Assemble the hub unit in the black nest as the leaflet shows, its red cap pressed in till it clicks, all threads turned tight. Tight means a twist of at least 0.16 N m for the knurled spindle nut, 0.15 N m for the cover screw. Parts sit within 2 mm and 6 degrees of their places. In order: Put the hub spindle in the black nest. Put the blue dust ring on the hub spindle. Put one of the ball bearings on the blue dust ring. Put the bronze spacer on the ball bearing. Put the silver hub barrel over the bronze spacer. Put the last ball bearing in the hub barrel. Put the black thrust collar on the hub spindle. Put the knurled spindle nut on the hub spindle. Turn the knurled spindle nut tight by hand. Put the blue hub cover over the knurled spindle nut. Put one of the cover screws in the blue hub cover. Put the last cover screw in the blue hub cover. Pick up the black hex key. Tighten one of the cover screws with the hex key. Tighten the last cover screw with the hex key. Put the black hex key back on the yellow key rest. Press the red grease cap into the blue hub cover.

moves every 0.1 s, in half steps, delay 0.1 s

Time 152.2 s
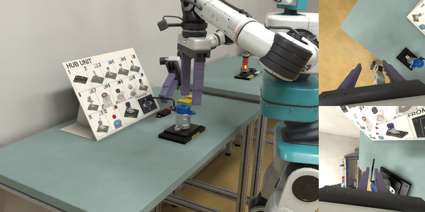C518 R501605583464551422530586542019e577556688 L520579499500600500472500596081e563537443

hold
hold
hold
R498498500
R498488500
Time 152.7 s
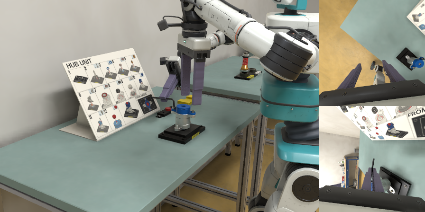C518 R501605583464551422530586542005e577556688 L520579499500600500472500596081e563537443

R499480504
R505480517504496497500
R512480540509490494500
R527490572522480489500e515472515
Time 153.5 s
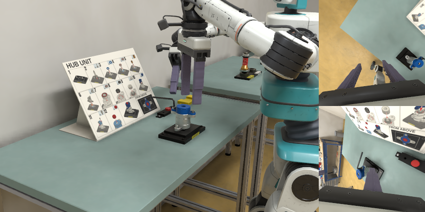C518 R514605610494580440518560578000e580545691 L520579499500600500472500596081e563537443

hold
R503504504504498497500
hold
hold
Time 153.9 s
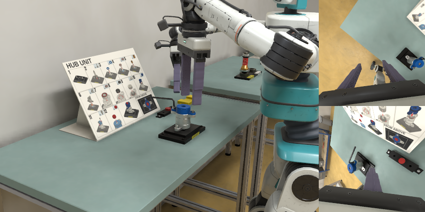C518 R515606612498583445516555582000e579544691 L520579499500600500472500596081e563537443

R495498487494506501519
R486494470486514503500
R475486444473528505500
R462478420457544511500
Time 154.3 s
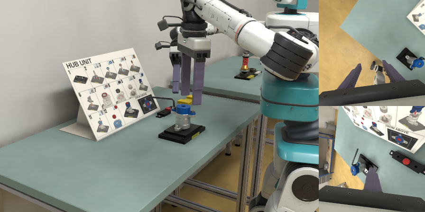C518 R512604605490576436523564573000e580547691 L520579499500600500472500596081e563537443

R456480413452550516500
R460484420456546517500e507522503
R472496442472530512500
R485506466
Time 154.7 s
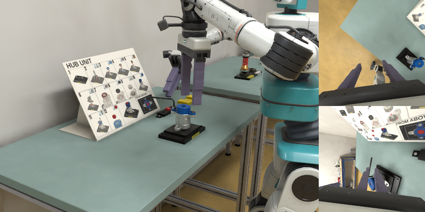C518 R504602589461554425534584542019e581551692 L520579499500600500472500596081e563537443

R493506485496502503500
hold
hold
R500500500
R500502498
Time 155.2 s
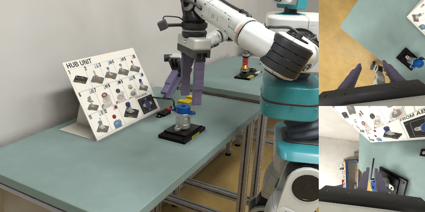C518 R503602587460552425533585541019e580552691 L520579499500600500472500596081e563537443

R497504495
R496508489
R493510487
R493510487
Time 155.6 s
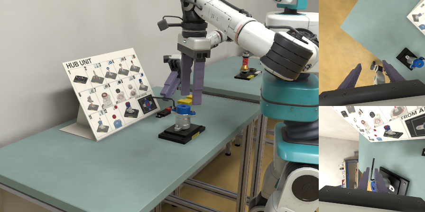C518 R502604585460552425533585541019e578553690 L520579499500600500472500596081e563537443

R496506493
R498502498
hold
hold
R500500500500500500481
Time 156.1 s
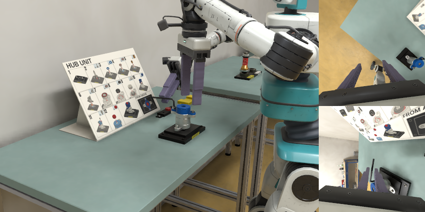C518 R501605584460552425533585541019e577553689 L520579499500600500472500596081e563537443

hold
hold
hold
hold
hold
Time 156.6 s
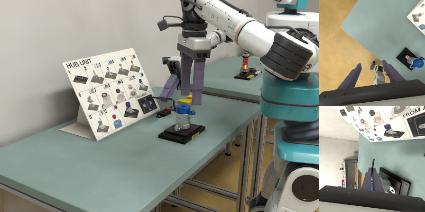C518 R501605584460552425533585541005e577553689 L520579499500600500472500596081e563537443

R500498500
R500496500
R500494500
R500490500
R500486500
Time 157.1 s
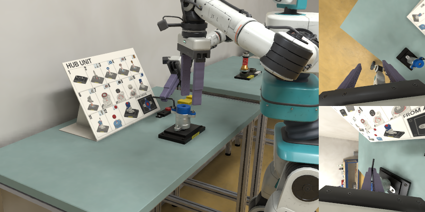C518 R501604584460552425533585542005e577552689 L520579499500600500472500596081e563537443

R498482500
R496478501
hold
R495482503
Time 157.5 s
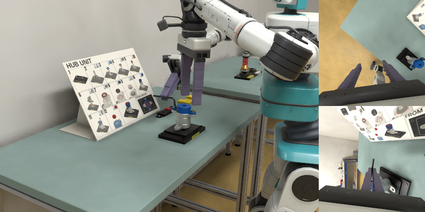C518 R502603583460553425533584543005e577551689 L520579499500600500472500596081e563537443

hold
R495486503
R495488503
R495494503
R495502503
R496506503
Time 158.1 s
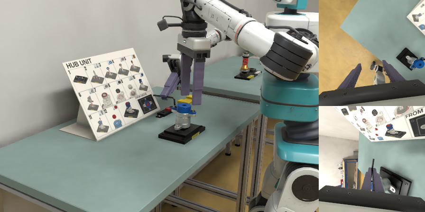C518 R502604583460553425533584542005e577552689 L520579499500600500472500596081e563537443

R498504500
R500504500501498504500
R502502498502496508500
R502498498502496510500
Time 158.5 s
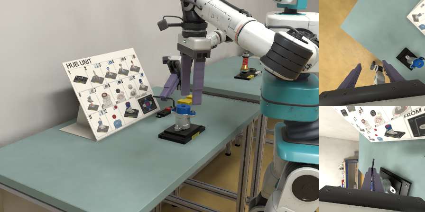C518 R501604583459551424531586542005e578553689 L520579499500600500472500596081e563537443

R502496498502496510500
R502498498501498506500
hold
hold
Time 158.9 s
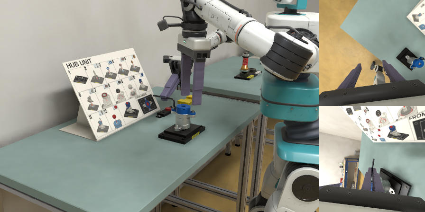C518 R502604583458550424525587543005e578553689 L520579499500600500472500596081e563537443

R500496500
R500490500
R500484500
R500484500
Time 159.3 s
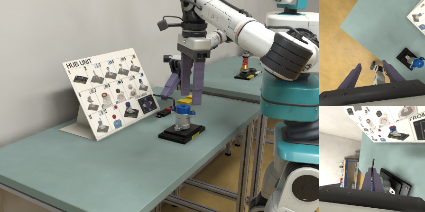C518 R502602583458550424525587543005e578553690 L520579499500600500472500596081e563537443

R500490500
hold
hold
R507504515506496499500
